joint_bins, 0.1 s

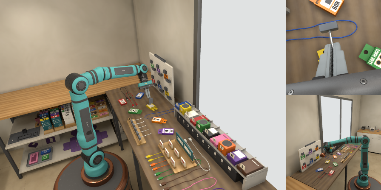R joints -21 -1 106 -28 88 -63, 596 98 942, -1 -51 -86, -100 1 0, 3. Camera 97 -1264 1759, 28 83 -48, 92 -37 -11

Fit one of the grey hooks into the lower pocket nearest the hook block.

127 127 128 125 117 107 0
